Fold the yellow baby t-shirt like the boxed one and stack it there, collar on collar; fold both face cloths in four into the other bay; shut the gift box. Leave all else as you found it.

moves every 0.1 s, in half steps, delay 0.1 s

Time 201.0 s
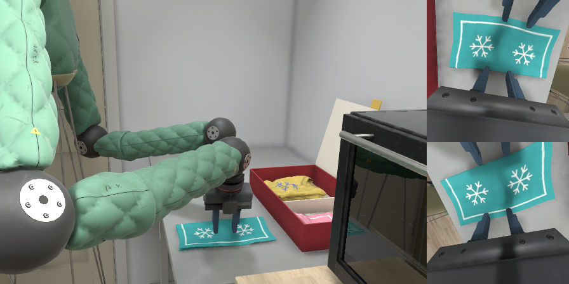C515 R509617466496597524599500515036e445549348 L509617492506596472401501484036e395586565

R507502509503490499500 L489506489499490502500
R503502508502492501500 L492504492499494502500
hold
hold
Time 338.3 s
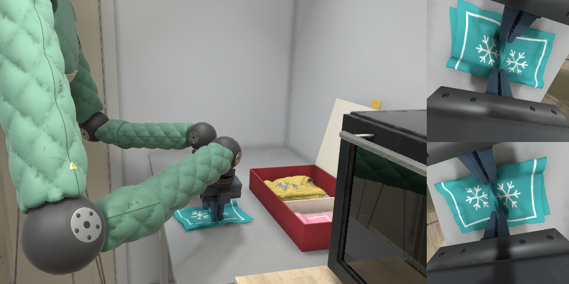C515 R504623497492597523594500534003e444569375 L497623514508597477406500465003e389580597

R496472498e503500503 L497472501
R498468499 L497470503
R497468501 L497468501
R500466500499500497500 L499464502501500498500
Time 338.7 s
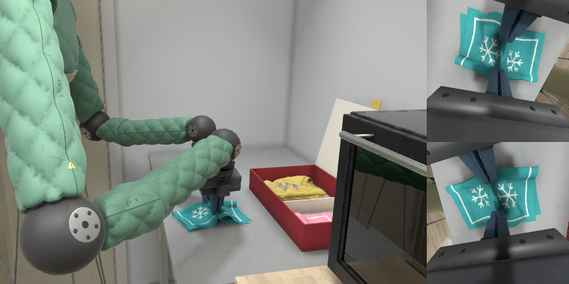C515 R503617496492597523594499534003e445568375 L497617513509597477406501466003e390579598

R500464500 L499464502
R500462500501502498500 L499464502501502498500
R498464499501502498500 L500464500501502498500
R498464499 L497464501
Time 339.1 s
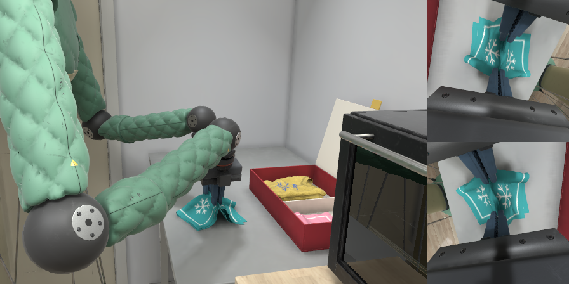C515 R504610496494597524594498533003e446567373 L498610513510597477406502467003e392579599

R501466498500502496500 L497464501501500498500
R503464499 L502464501502502496500
R503462497502502494500 L505464498502502494500
R509460493502502494500e503496497 L509460495502502494500e520498493
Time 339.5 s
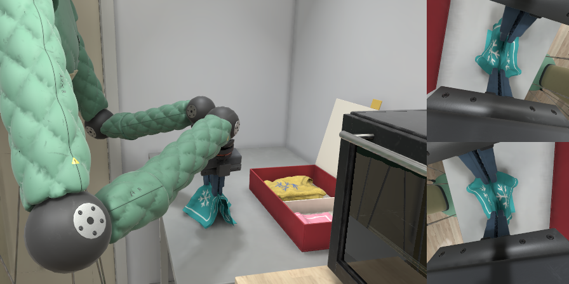C515 R504602496497597525595495532003e448566372 L499602513512597478406505467003e395578600

R510458491501504492500 L511458494503504493500e523498492
R513456490502504490500 L516456494504504491500
R518456488503504488500 L521456491503504488500
R522458488503504488500 L524458490503504488500
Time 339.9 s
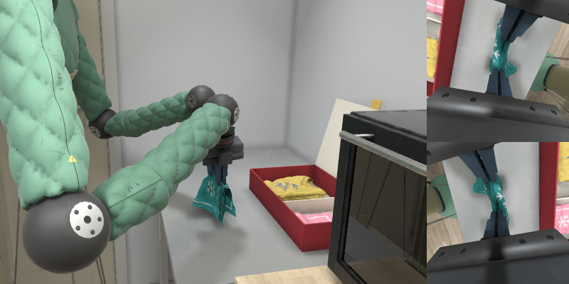C515 R508594494504596527595488530003e448564370 L503594511518596480405512470003e400577599

R522460488503506488500 L524460488503504488500
R525462487503506488500 L526462489503504488500
R528466486503504488500 L529466488504504491500
R532468485503504488500 L534468486504504491500
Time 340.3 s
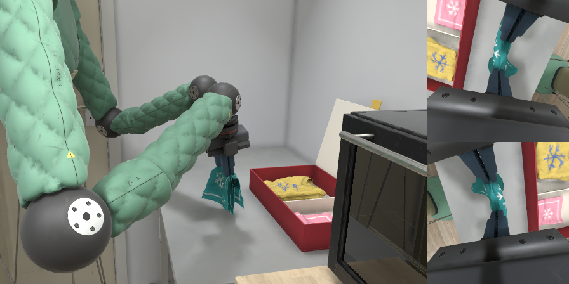C515 R513586491512595529594480526003e449562366 L509586508525595481406519473003e406576598

R539472484502504490500 L541470485503504488500
R550472480502504490500 L550472484503504488500
R559472479501504487500 L560472482503504488500
R563476479501504487500e519488497 L566474482503504488500
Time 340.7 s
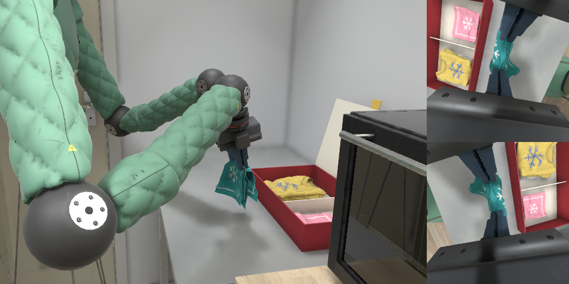C515 R524581487520593530593472523003e453558363 L520581504532593482407527476003e416574595

R569476479504504486500e518490499 L572474483503504488500
R573476481504504486500e522488498 L574478483503504488500
R575480481501504487500e527488503 L575482486504502486500
R571486486501502487500e527492507 L572486489504502486500
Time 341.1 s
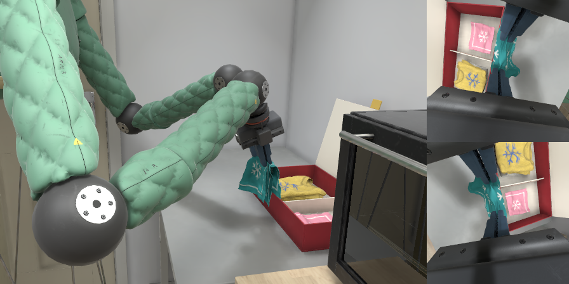C515 R540576482529591531591464520003e457556363 L536576500539591484409536479003e428570590

R566490493503500488500e524496510 L567490496503500488500
R564494498503502488500 L565492501502500490500
R565496501500502489500 L566496504502500490500
R568500503500500489500 L567500506502500490500
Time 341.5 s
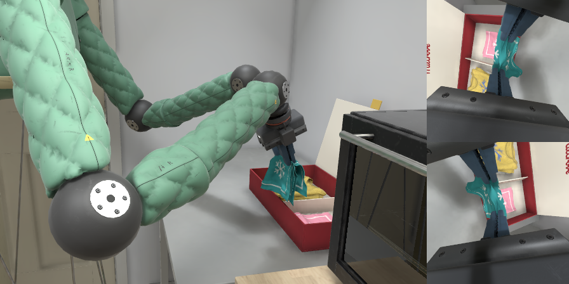C515 R554576481536588532588457519003e461555365 L551575499545588485412542480003e436566588

R570500503502500490500 L567502506502500490500
R569502505502502490500 L569502507503500488500
R569504505502502490500 L570504508503500488500
R569506505502500490500e527506535 L570506510502500490500
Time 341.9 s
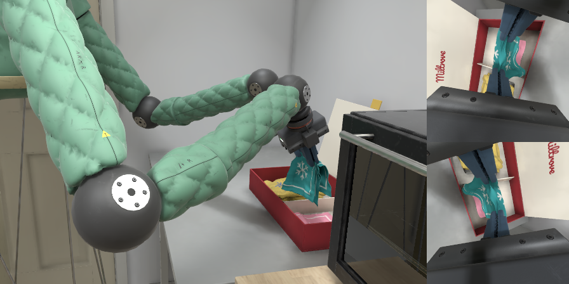C515 R570577482541585534585451518003e467554369 L566577500552584486415549481003e443563585

R567504506502500490500 L565504510501500492500
R564506507500500489500 L563506511502498490500
R560506508500500489500 L560506512502498490500
R553508507502502490500 L554508512502500490500
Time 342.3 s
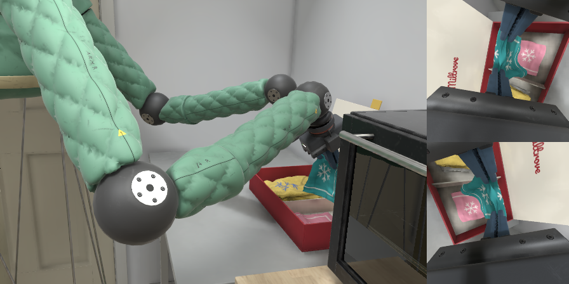C515 R584579484546581535582446519003e472555374 L580579502557581487418554481003e449559583

R549506507502502490500 L548508509502500490500
R539508505501500492500 L539510510503500493500
R534510506501500492500 L535510510503500493500
R528512505502502490500 L527512509501500492500
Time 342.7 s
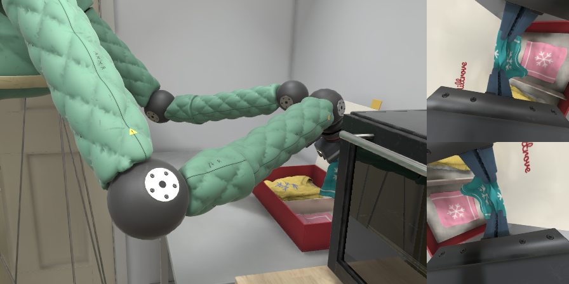C515 R594581485551578536579441517003e475555378 L590581503561578488421559483003e453556581

R524516506500502489500 L523516507501498492500
R519522506499500491500 L520522508502498490500
R519524506501500492500 L518526508502500490500
R520528504502500490500 L518530508504500491500
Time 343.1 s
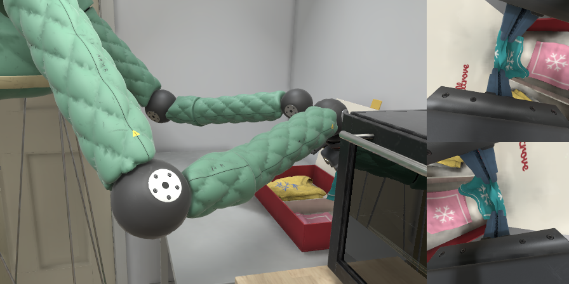C515 R599586486556574537575436517003e475557381 L595586504566574489425564483003e453557579

R516530502501502492500 L517530507503500493500
R512530503501502492500e497516527 L513530505500500494500
R509524504501500492500e498514525 L508526506500500494500
R506518502 L504520506502500494500
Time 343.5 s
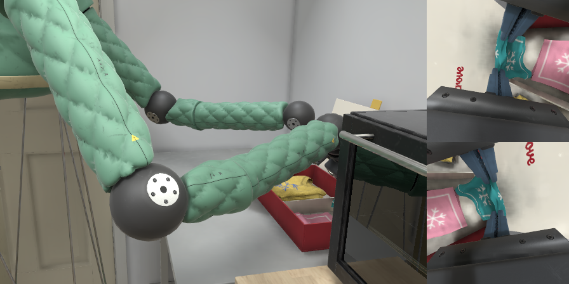C515 R603592486560571538571432516003e473559384 L599592505570571490428568484003e453557577

R504512502 L500514504
R499506502501502498500 L498508504501498498500
hold
hold
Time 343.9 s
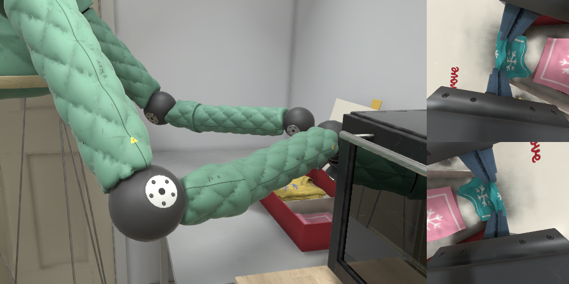C515 R603594487561570538571431515003e472560385 L600594505571570491430569484003e452558577

hold
hold
hold
hold
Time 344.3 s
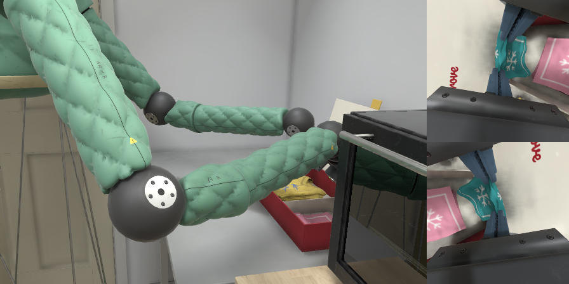C515 R603594487561570538571431515003e472560385 L600594505571570491430569484003e452558577

hold
hold
hold
hold
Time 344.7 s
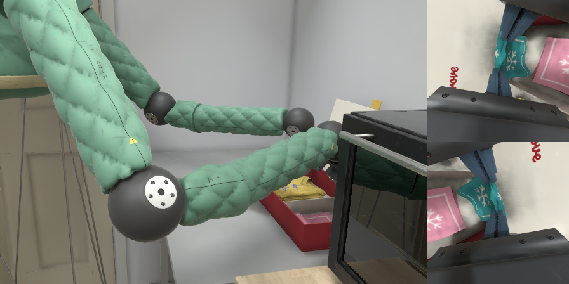C515 R603594487561570538571431515003e472560385 L600594505571570491430569484003e452558577

R498502499499500497500 L498502504
R500508500 L498508504501500498500
R502514501 L500512504
R502518501 L501514503501500498500
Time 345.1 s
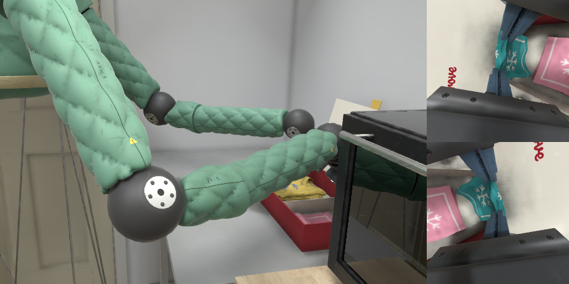C515 R604596487561569538570430515003e472560385 L600596505571569491430570484003e452558576

R500518500501500498500 L501514503
R500518500 L498514504501500498500
R497514501 L498510504
R497510501 L497506503
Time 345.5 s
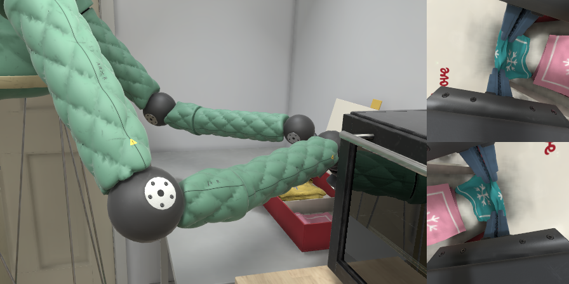C515 R605600487561569539569430515003e472561386 L601599505572569490431570485003e452558575

R494504500 L493502501
R490500498 L489500500
R482500497499502502500 L483498499499500502500
R476498494498502504500 L477496497498500504500
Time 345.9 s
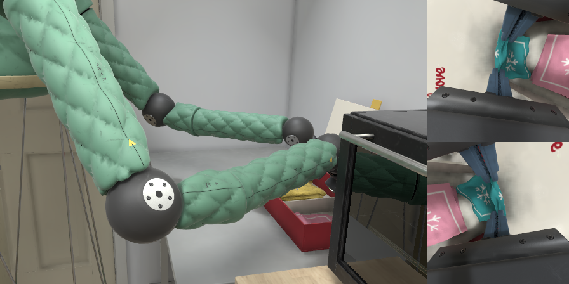C515 R603601486561569538570430515003e471561385 L599600504572569490430570484003e451559575

R472498495498500504500 L473496497500500506500
R472498495498500506500 L469498496500498506500
R470500494498500506500 L468500498500498506500
R470500494498500506500 L468500498500500506500
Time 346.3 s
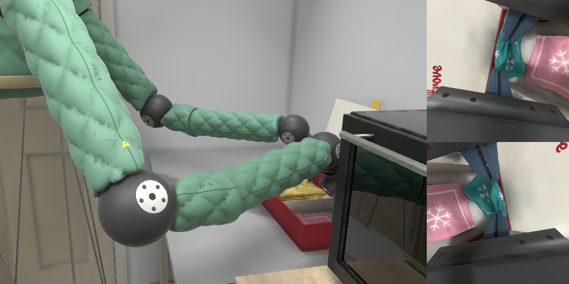C515 R598601485559572538572433516003e469561382 L594600503569572490427567484003e449561576

R467500495499500508500 L468500498497500507500
R470500494498500510500 L469500496496500509500
R468502493497500512500e499502502 L467502495497500512500
R466502494497502512500e499502502 L467502497499500513500
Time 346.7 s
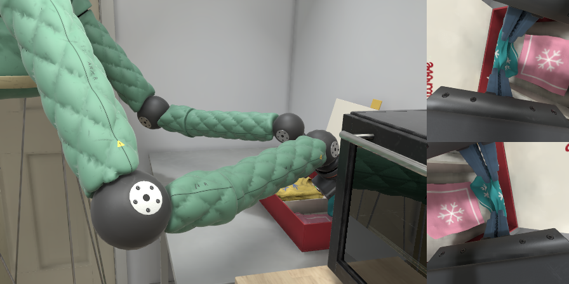C515 R592602483553576537577438517003e467561380 L588601502564576488423561483003e447562577

R466502494495502511500e502498501 L467502497499500513500
R468502493495500511500e504496500 L467502495497500512500
R474502496497500512500 L471502497498500510500
R477502497498500510500 L477502499499500508500
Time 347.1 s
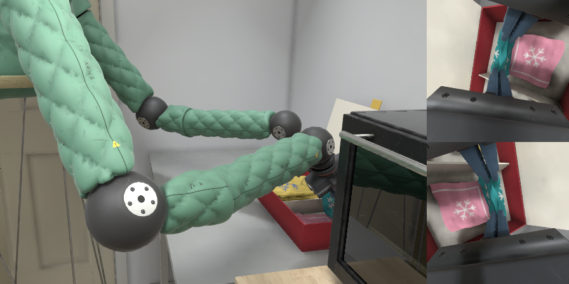C515 R586603482547581535582445518003e466560378 L582602500557581487418555482003e445563578

hold
hold
hold
hold
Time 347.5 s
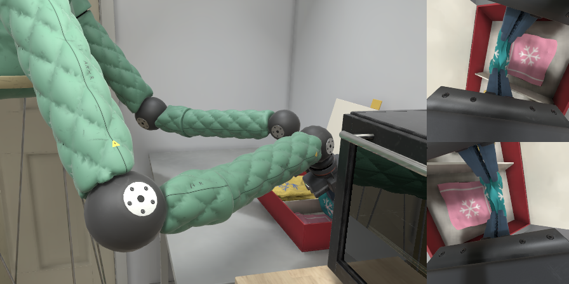C515 R585603482545582535583447518003e466560377 L581602500556582487417553482003e445563578

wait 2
R492502499499502502500 L493500501499500502500
R486506496498502506500 L487506499498500506500
R484508498497500507500 L483510499499500508500
R482510497497500507500 L481510499499500508500
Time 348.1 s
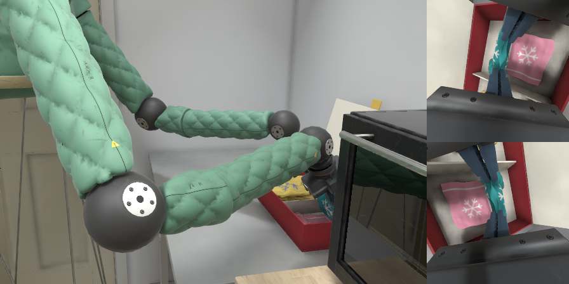C515 R583605482543584534584450518003e466560377 L579604500553584486416550481003e444563578

R480514496498500510500 L479512498498500510500
R476514496497500512500 L479514498498500510500
R477514497495500511500 L477516497497500512500
R477516497495500511500 L477516499497500512500
